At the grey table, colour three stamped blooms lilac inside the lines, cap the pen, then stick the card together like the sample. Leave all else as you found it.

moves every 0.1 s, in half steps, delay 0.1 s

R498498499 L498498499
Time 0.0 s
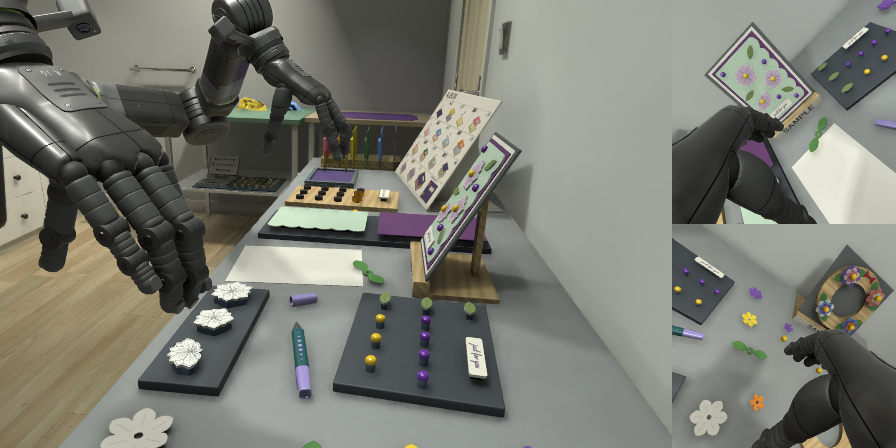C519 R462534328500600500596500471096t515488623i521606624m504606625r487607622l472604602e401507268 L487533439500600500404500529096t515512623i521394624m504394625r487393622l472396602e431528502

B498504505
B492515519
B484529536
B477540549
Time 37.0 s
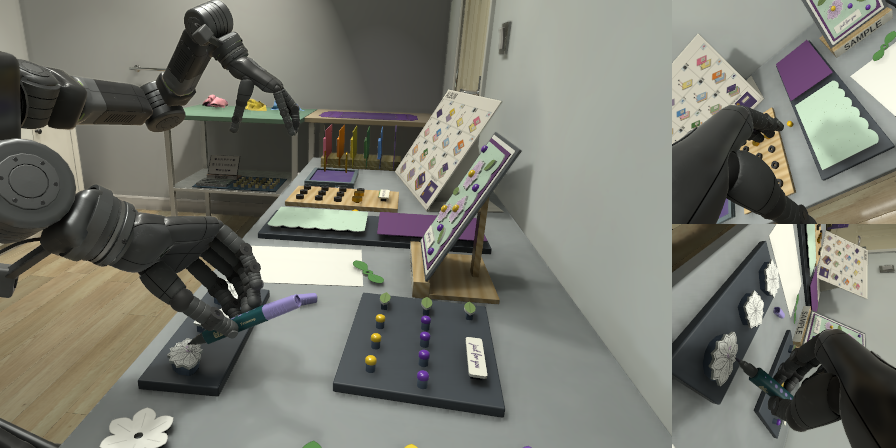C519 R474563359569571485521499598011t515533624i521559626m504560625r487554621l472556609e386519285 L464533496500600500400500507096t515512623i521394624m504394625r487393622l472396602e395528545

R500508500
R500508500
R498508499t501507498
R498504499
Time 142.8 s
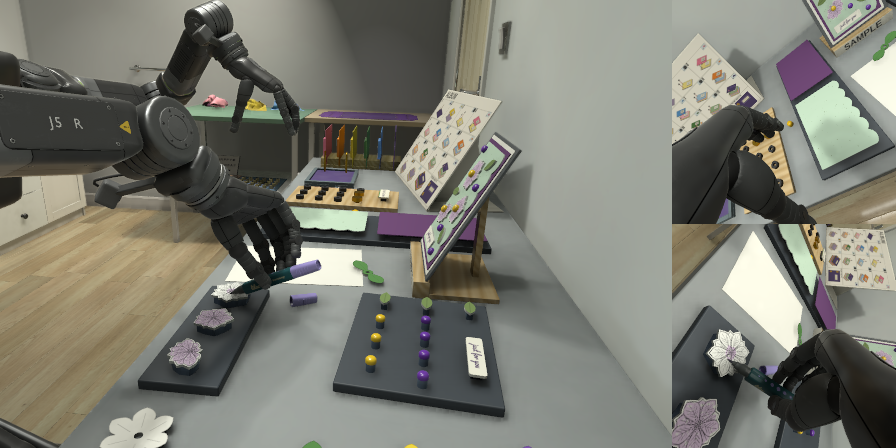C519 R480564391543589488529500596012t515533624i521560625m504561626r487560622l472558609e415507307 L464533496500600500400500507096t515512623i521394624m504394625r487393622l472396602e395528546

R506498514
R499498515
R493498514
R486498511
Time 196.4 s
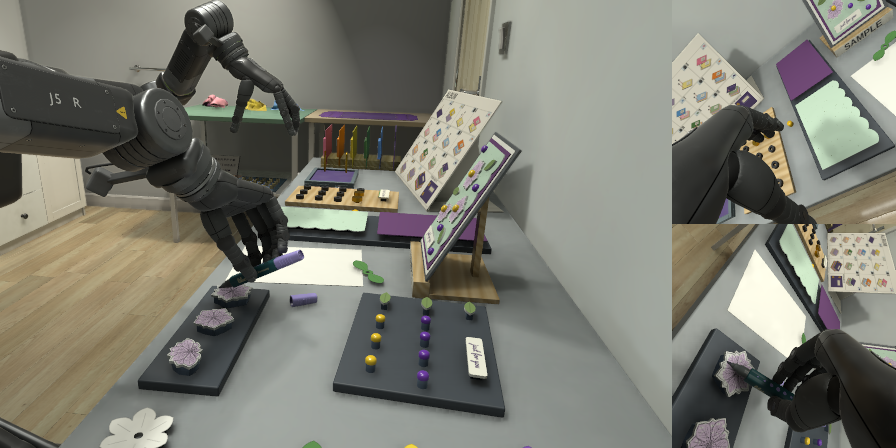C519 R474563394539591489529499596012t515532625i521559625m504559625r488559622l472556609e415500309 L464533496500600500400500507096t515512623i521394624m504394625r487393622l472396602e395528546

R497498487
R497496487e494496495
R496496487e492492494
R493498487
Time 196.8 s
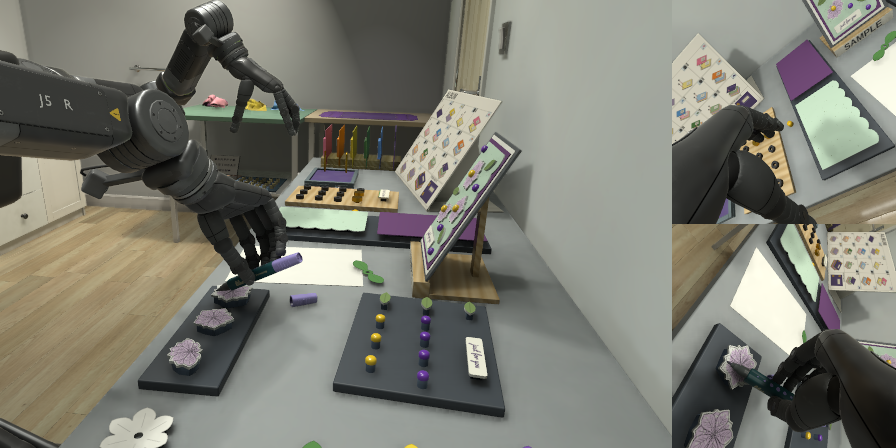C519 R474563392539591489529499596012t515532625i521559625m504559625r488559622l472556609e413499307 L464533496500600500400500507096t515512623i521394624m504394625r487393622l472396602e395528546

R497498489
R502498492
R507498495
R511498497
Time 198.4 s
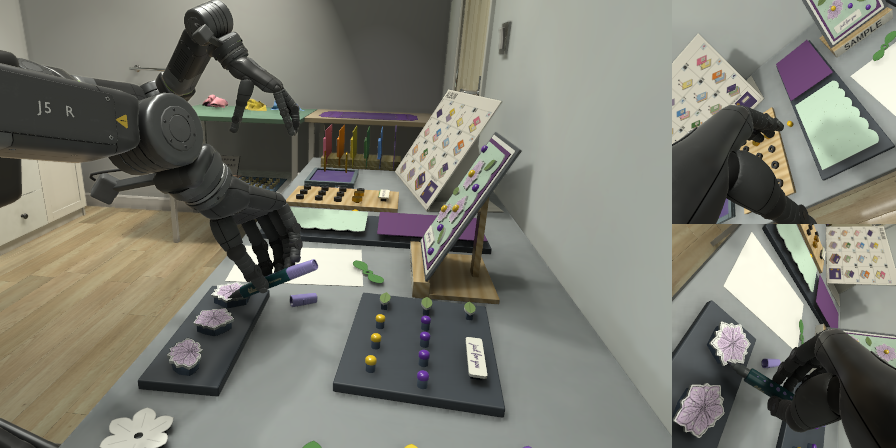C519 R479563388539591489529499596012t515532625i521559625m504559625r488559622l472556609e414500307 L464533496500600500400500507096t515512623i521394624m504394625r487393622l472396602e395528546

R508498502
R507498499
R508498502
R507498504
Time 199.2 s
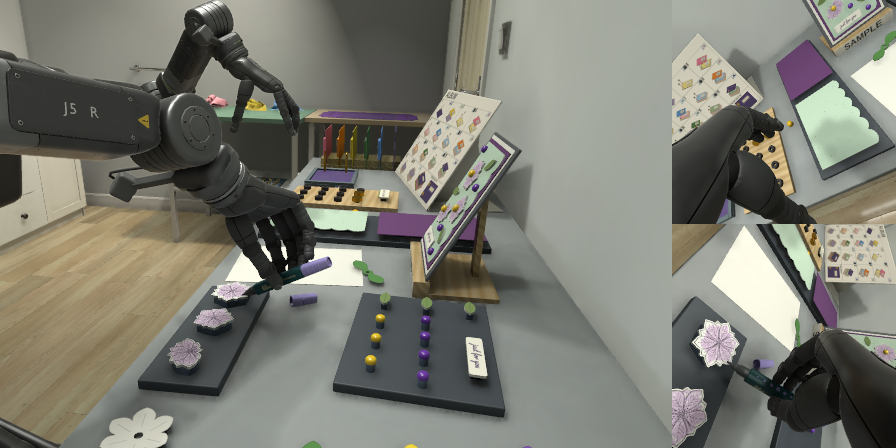C519 R484563390539591489529499596012t515532625i521559625m504559625r488559622l472556609e416501310 L464533496500600500400500507096t515512623i521394624m504394625r487393622l472396602e395528546

R495498509
R493498510
R498498508
R505498507
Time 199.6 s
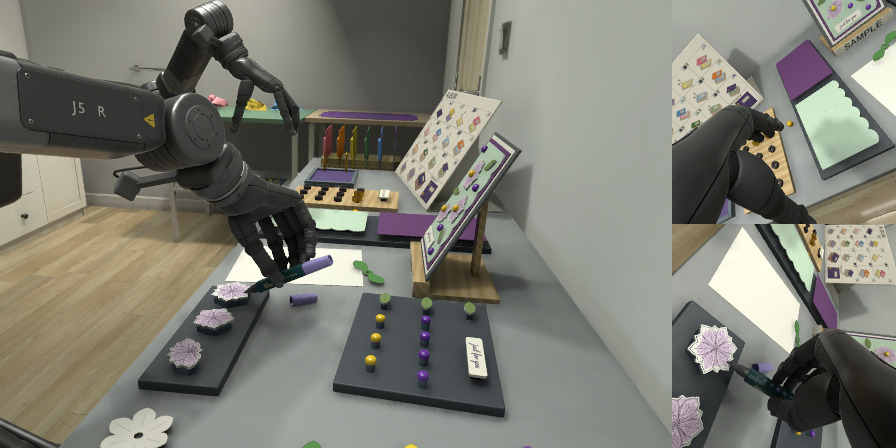C519 R483563392539591489529499596012t515532625i521559625m504559625r488559622l473556609e417501311 L464533496500600500400500507096t515512623i521394624m504394625r487393622l472396602e395528546

R501498507
R494498508e504490509
R493498510e504490509
R500496509
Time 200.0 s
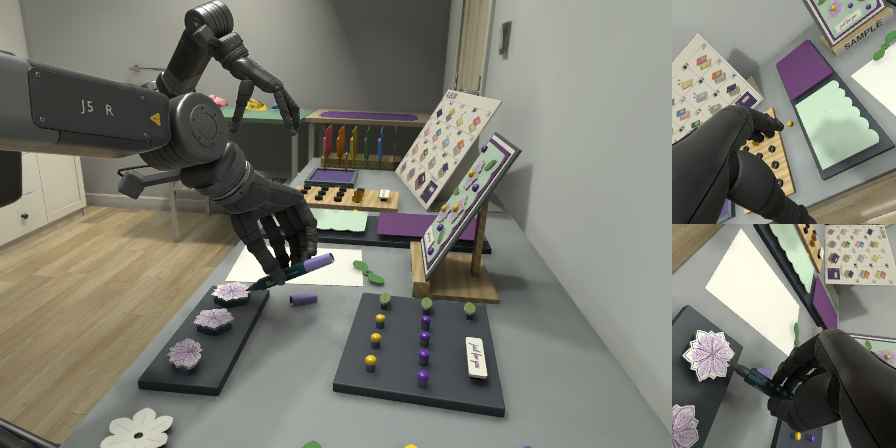C519 R484563394539591489529500596012t515532625i521559625m504559625r488559622l472556609e418499312 L464533496500600500400500507096t515512623i521394624m504394625r487393622l472396602e395528546

R503498511
R504498509
R496498507
R489498503
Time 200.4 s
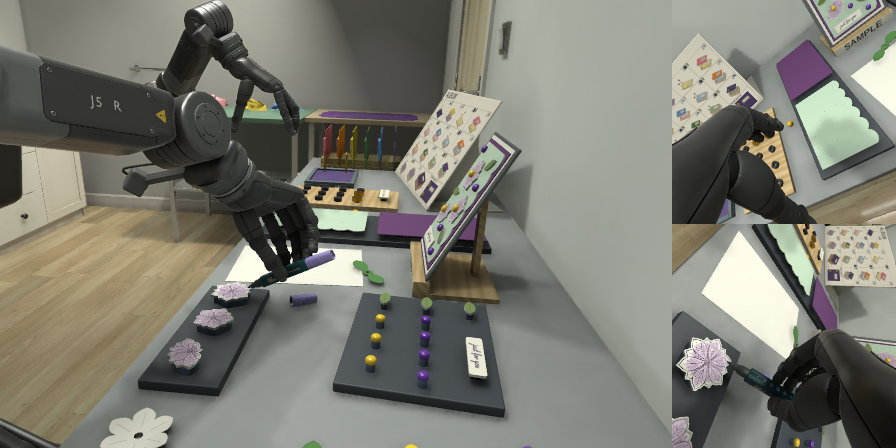C519 R484563396539591489529499596012t515532625i521559625m504559625r488559622l472556609e419500314 L464533496500600500400500507096t515512623i521394624m504394625r487393622l472396602e395528546

R488498501
hold
hold
hold
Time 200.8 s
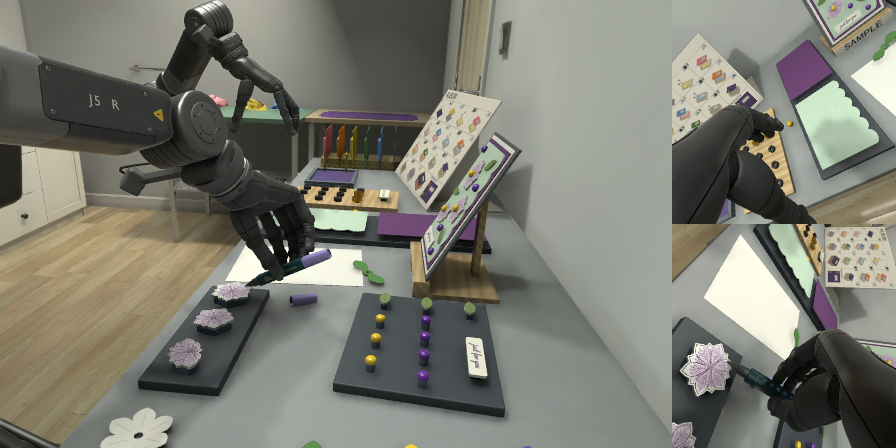C519 R483563396539591489529499596012t515532625i521559625m504559625r488559622l472556609e419499314 L464533496500600500400500507096t515512623i521394624m504394625r487393622l472396602e395528546

R495498502
R492498503
R488496505
R488496505
R489498503
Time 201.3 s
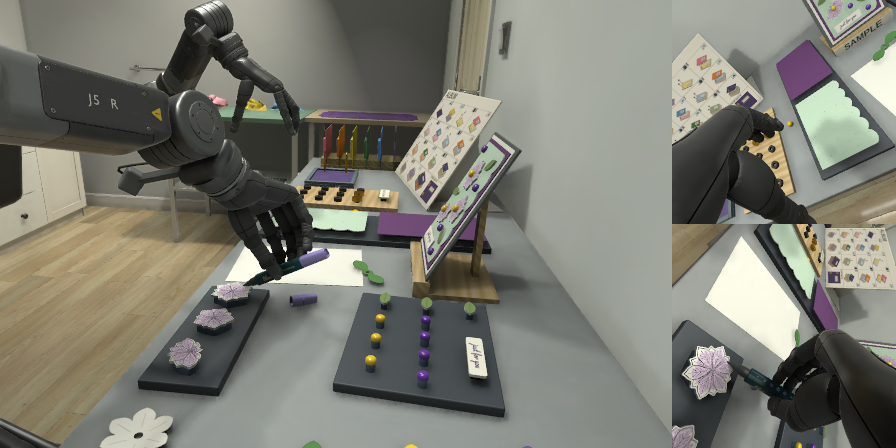C519 R481563398539591489529499596012t515532625i521559625m504559625r488559622l472556609e419499314 L464533496500600500400500507096t515512623i521394624m504394625r487393622l472396602e395528546

R490498502
R490498506
R491498509
R490498506
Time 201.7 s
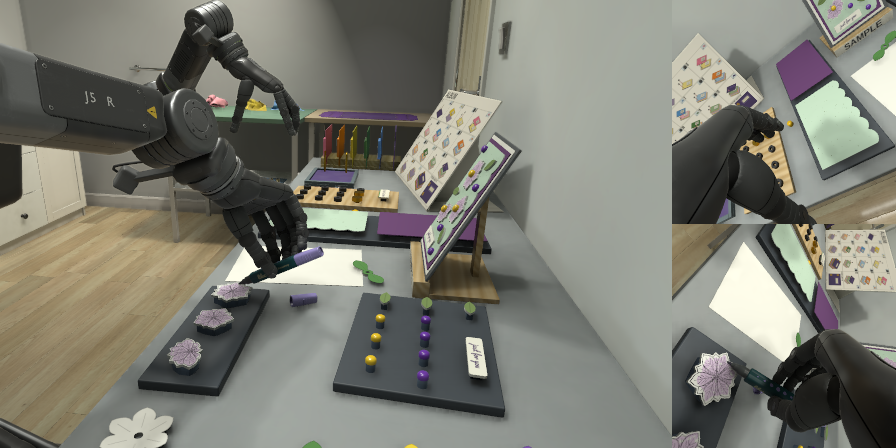C519 R480563399539591489529499596012t515532625i521559625m504559625r488559622l472556609e419499314 L464533496500600500400500507096t515512623i521394624m504394625r487393622l472396602e395528546

R489498499
R488498492
R490498488
R488498492
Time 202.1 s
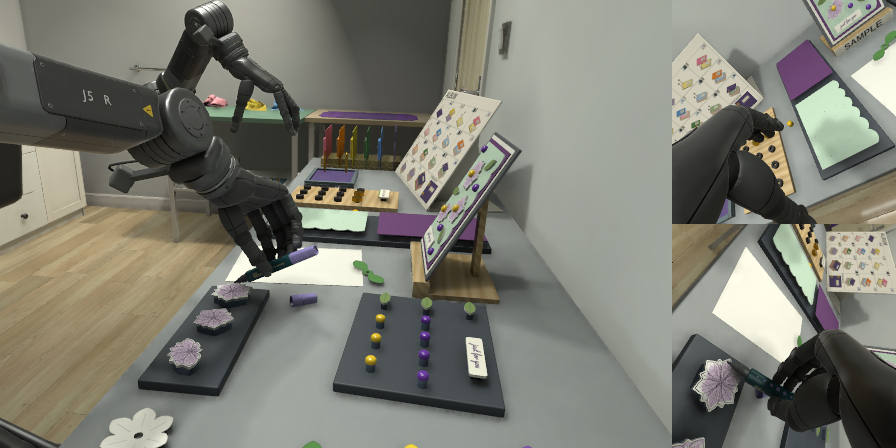C519 R478563398539591489529499596012t515532625i521559625m504559625r488559622l472556609e418499313 L464533496500600500400500507096t515512623i521394624m504394625r487393622l472396602e395528546

R486496497
R488496496
R491498491
R488498492
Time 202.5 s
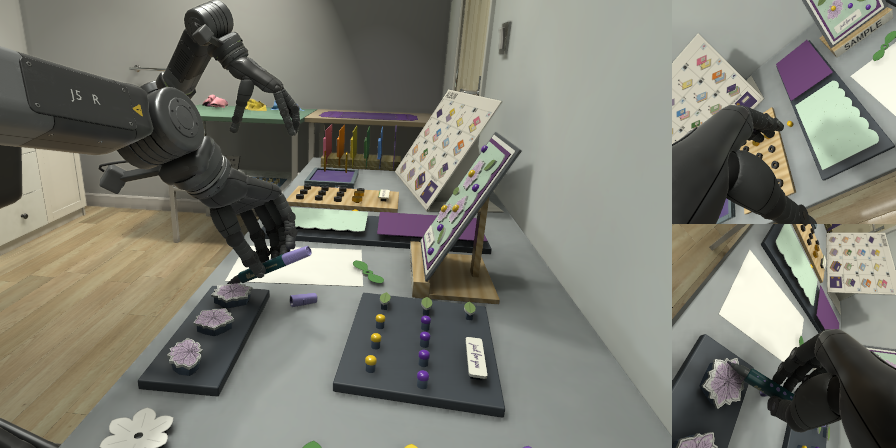C519 R476563398539591489529499596012t515532625i521559625m504559625r488559622l472556609e417499312 L464533496500600500400500507096t515512623i521394624m504394625r487393622l472396602e395528546

R487498495
R486498497
R488498496
R496498491
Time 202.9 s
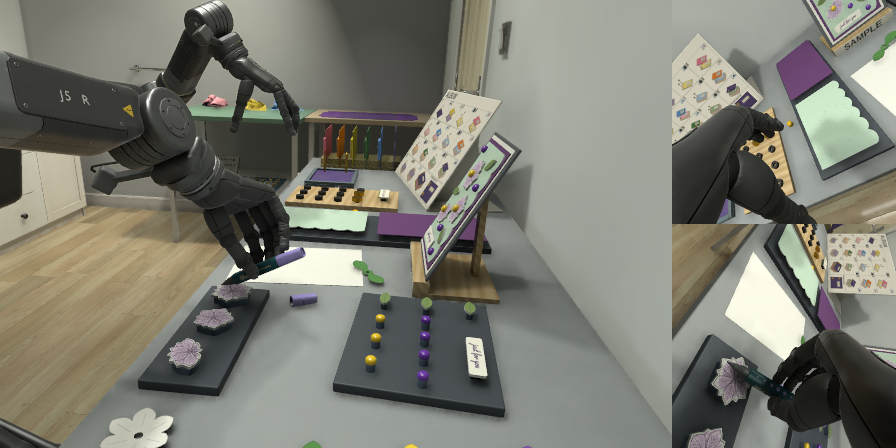C519 R474563397539591489529499596012t515532625i521559625m504559625r488559622l472556609e416499311 L464533496500600500400500507096t515512623i521394624m504394625r487393622l472396602e395528546

R502496488
R501498485
R497498487e494494495
R495498488
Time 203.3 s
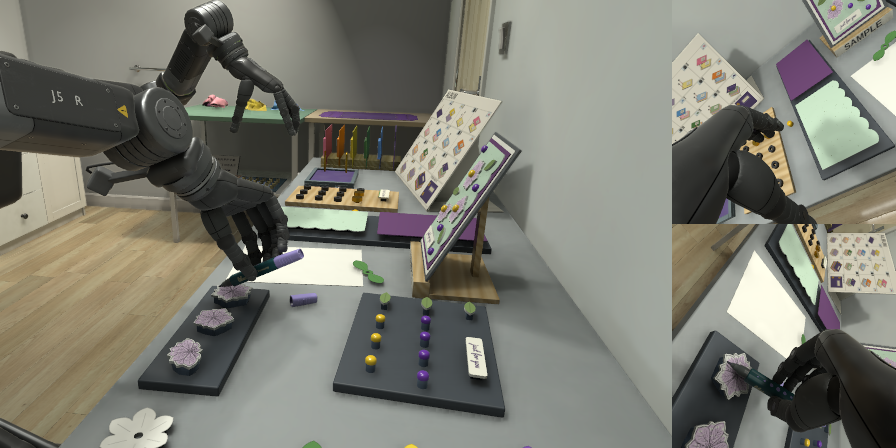C519 R474563395539591489529499596012t515532625i521559625m504559625r488559622l472556609e415499309 L464533496500600500400500507096t515512623i521394624m504394625r487393622l472396602e395528546

R494496490
R497498489
R500500487
R497500487
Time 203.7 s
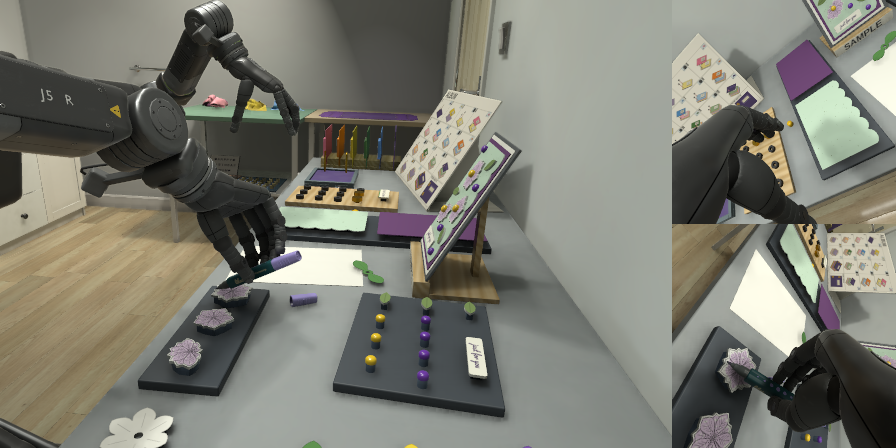C519 R474563393539591489529499596012t515532625i521559625m504559625r488559622l472556609e414499308 L464533496500600500400500507096t515512623i521394624m504394625r487393622l472396602e395528546

R493498487
R495496488
R501498489
R507498495
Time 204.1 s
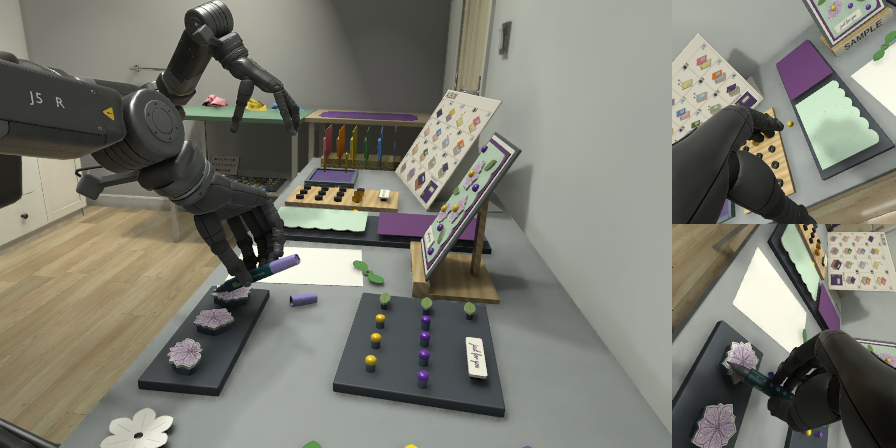C519 R474563391539591489529499596012t515532625i521559625m504559625r488559622l472556609e413499306 L464533496500600500400500507096t515512623i521394624m504394625r487393622l472396602e395528546

R511498497
R507498495
R506498489
R505498491
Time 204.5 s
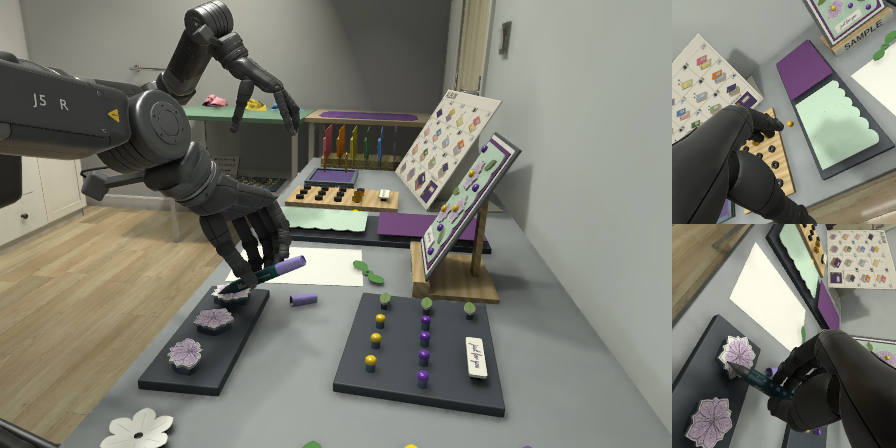C519 R476563390539591489529499596012t515532625i521559625m504559625r488559622l472556609e413499306 L464533496500600500400500507096t515512623i521394624m504394625r487393622l472396602e395528546

R507498495
R507498495
R506498492
R506498489
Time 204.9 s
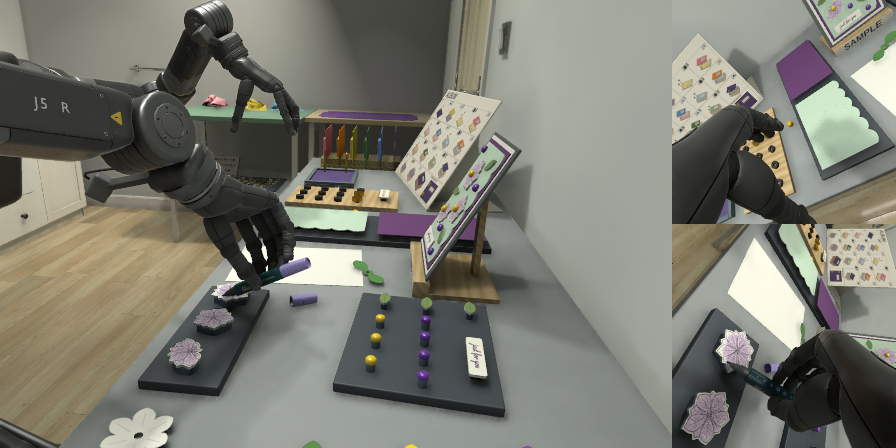C519 R477563388539591489529499596012t515532625i521559625m504559625r488559622l472556609e413500306 L464533496500600500400500507096t515512623i521394624m504394625r487393622l472396602e395528546

R506498489
R506498497
R507498504
R503498506
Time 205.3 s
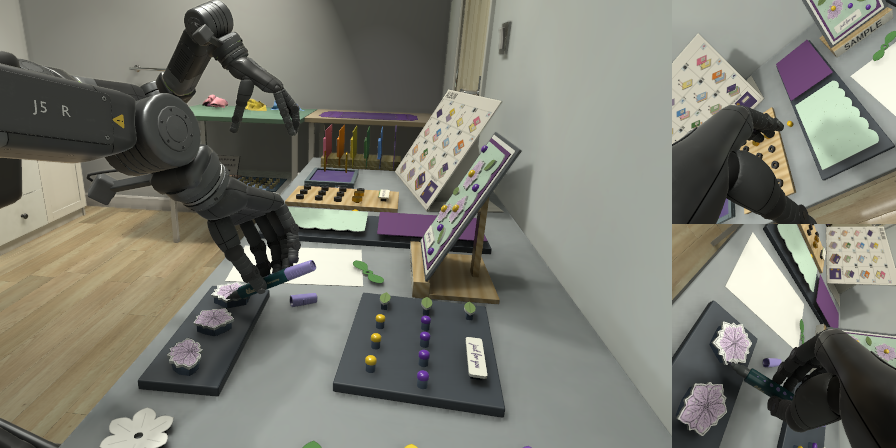C519 R479563387539591489529499596012t515532625i521559625m504559625r488559622l472556609e413500306 L464533496500600500400500507096t515512623i521394624m504394625r487393622l472396602e395528546

hold
hold
hold
R501498498
R504498500
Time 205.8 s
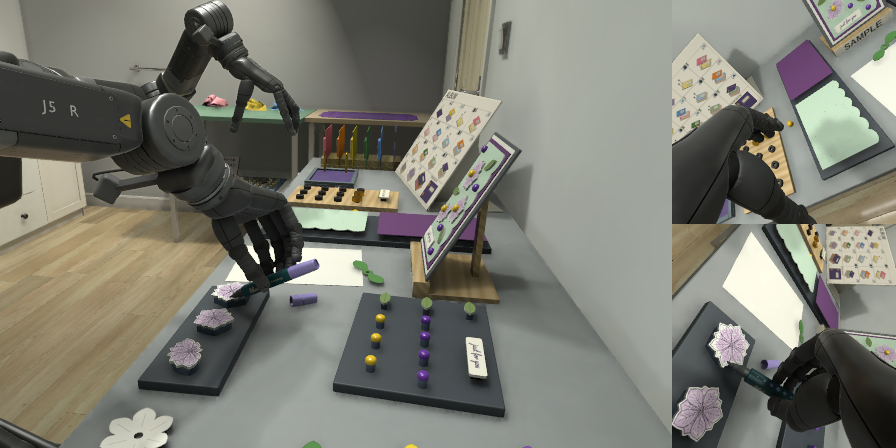C519 R479563388539591489529499596012t515532625i521559625m504559625r488559622l472556609e414500307 L464533496500600500400500507096t515512623i521394624m504394625r487393622l472396602e395528546

R505498503
R505498503
R504500500
R504500500
